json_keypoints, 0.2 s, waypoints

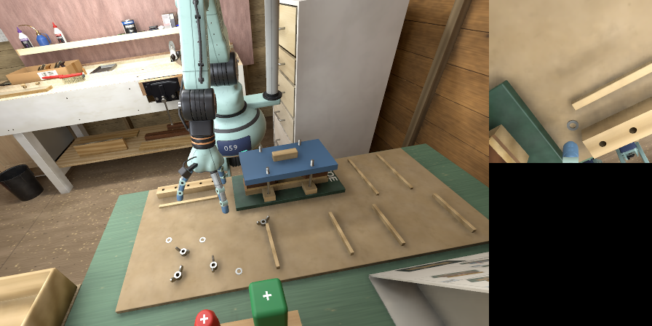R 437 -98 66, 18 -10 -98, -86 -50 -11, 142, tips 0 -82 147, 70 41 146, -70 41 146. Base. Camera 918 -15 522, -79 4 -61, 14 98 -11
{"arm": {"points": [414.9, -85.2, 183.1, 506.3, -57.3, 74.3, 366.8, -138.0, 57.1], "thumb": [0.0, -82.4, 147.0], "index": [70.4, 40.9, 146.4], "middle": [-70.5, 40.8, 146.4]}, "base": [0.0, 0.0, 0.000]}

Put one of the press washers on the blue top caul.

{"arm": {"points": [414.2, -84.5, 185.1, 504.6, -57.1, 76.2, 367.0, -136.8, 59.3], "thumb": [0.0, -76.4, 146.0], "index": [64.4, 37.9, 146.4], "middle": [-64.5, 37.8, 146.4]}, "base": [0.0, 0.2, 0.000]}
